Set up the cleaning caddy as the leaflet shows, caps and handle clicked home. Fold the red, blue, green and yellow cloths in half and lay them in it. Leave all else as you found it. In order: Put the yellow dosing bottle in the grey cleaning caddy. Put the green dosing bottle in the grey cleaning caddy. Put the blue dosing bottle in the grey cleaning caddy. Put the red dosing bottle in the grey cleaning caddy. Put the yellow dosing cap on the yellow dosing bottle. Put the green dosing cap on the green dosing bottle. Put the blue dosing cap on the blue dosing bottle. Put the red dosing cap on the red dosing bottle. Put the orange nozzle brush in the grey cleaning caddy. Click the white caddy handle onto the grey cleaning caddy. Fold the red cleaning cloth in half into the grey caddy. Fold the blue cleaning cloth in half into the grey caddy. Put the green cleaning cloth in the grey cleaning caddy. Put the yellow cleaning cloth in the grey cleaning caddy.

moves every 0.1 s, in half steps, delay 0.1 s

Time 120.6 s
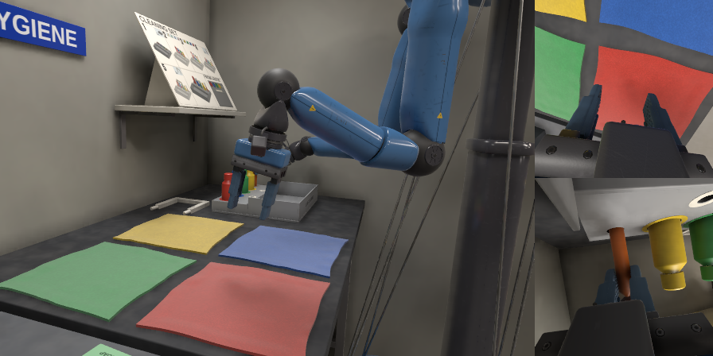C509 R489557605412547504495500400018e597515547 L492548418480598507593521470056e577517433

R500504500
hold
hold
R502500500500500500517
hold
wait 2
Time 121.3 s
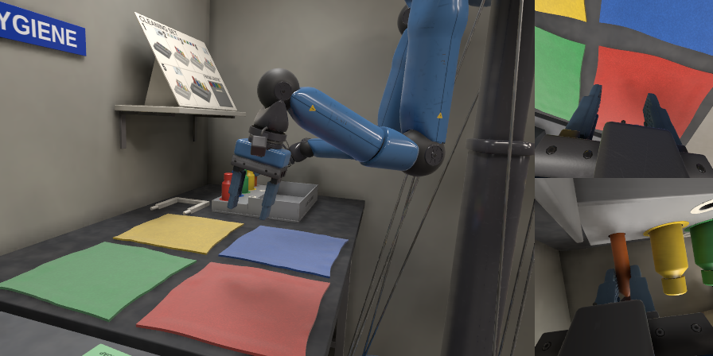C509 R489558605412547505495500400018e597515547 L492548418480598507593521470056e577517433

hold
hold
hold
hold
hold
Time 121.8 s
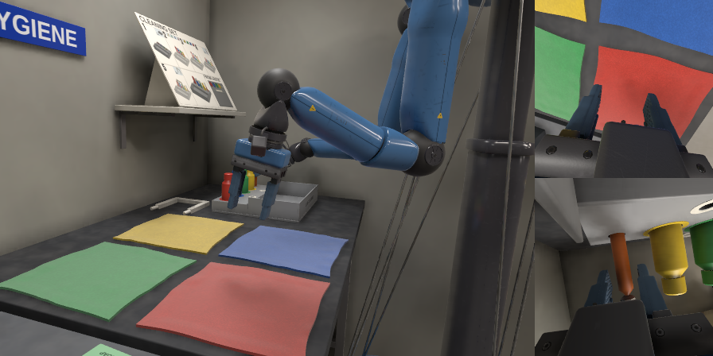C509 R489558605412547505495500400035e597515547 L492548418480598507593521470056e577517433

R506496499
R516490499
R533480497
R545470495500502500503
R546456491498506498500
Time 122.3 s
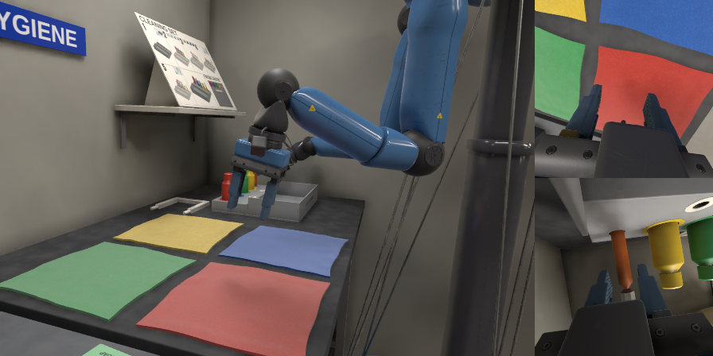C509 R494554604412547505495500400035e601516543 L491548418480598507593521470056e577517433

R541442486499510496504
R533434485499514494500
R527430484499514492500
R523428483497514491500
R523430483497516491500
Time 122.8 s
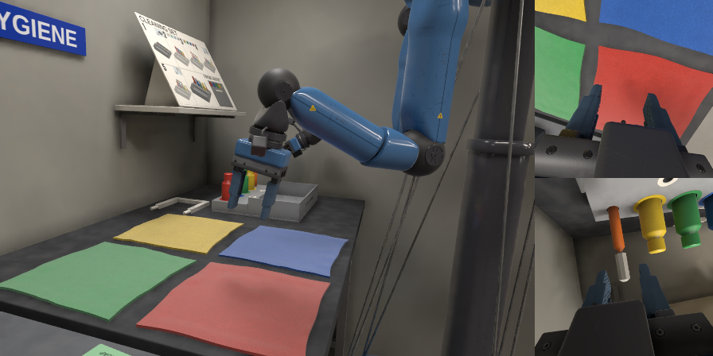C509 R504537601416552514484500401039e609517535 L492548418480598507593521470056e577517433

R523438485499514494500
R518448487499510494500
R512464490499508496500
R507478493500506498500
R503490496
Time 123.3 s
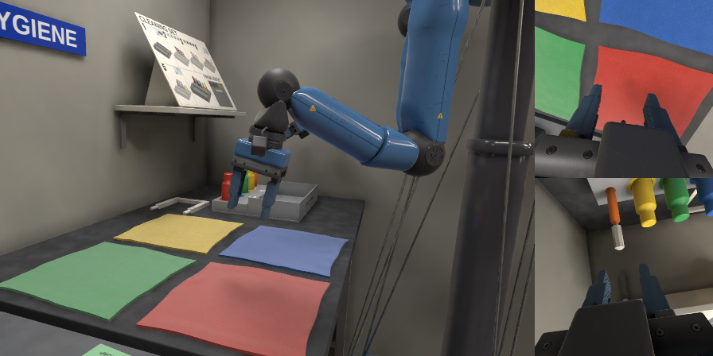C509 R510523597421557523472500404039e611517533 L492548418480598507593521470056e577517433

R500496500
hold
hold
hold
B500506500
B500516500
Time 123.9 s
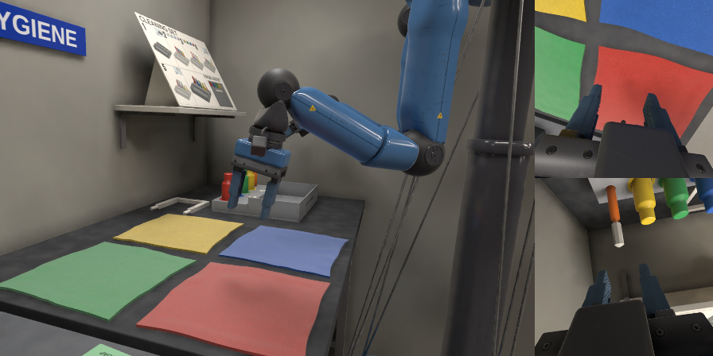C509 R510523597421557523472500404039e611517532 L492548418480598507593521470056e576517432

B500526500
B500535500
B500544500
R497496493500500500500 B500549500
B500552500
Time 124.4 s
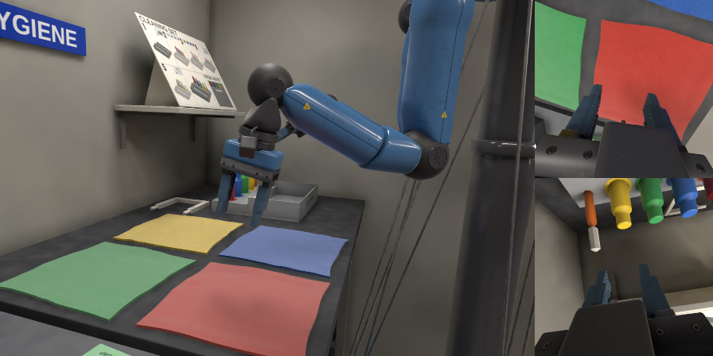C509 R504523580421557523472500404039e604517513 L486548400480598507593521470056e570517412

B500552500
B500550500
B500546500
B500540500
B500532500
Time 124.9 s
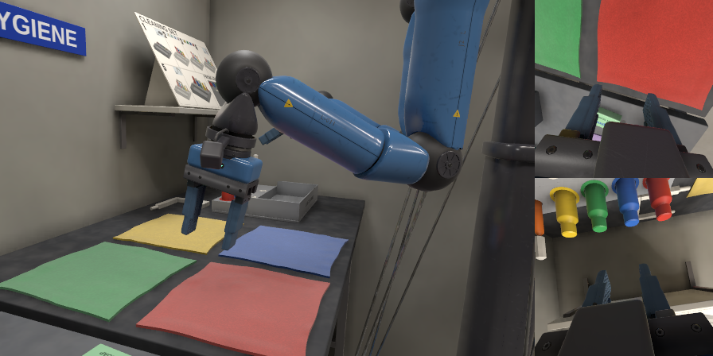C509 R495522553421557523472500404039e596517488 L477548374480598507593521470056e562517387

R503502505 L501498504498500500500 B500522500
B500511500
hold
hold
hold
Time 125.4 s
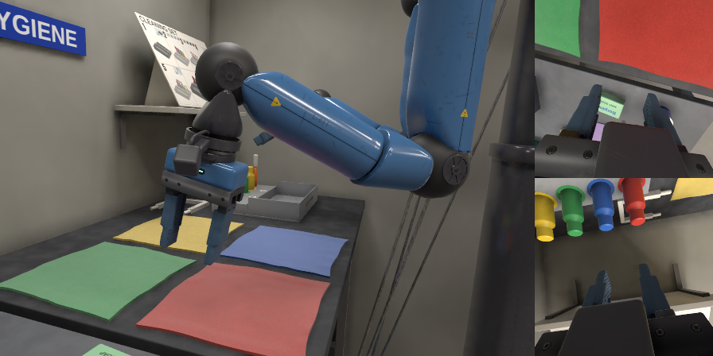C509 R493523546421557523472500404039e594517482 L475548367480598506593521470056e560517382

hold
hold
hold
hold
hold
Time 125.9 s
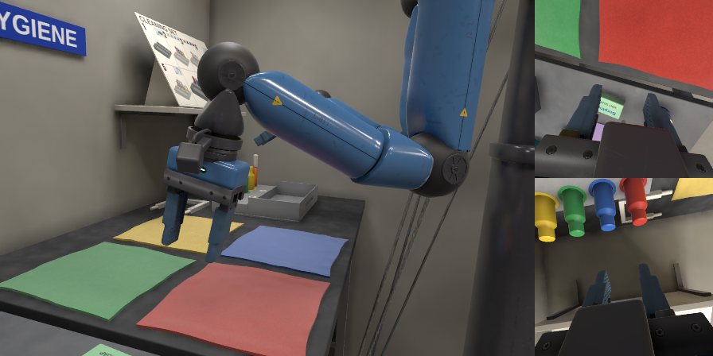C509 R493523546421557523472500404039e594517482 L475548367480598506593521470056e560517382

hold
R500504500 L500504500
R500516498e500518500 L500518498e500518500
R500534498e500536500 L500534498e500536500
R500546500e500544500 L500546500e502544500
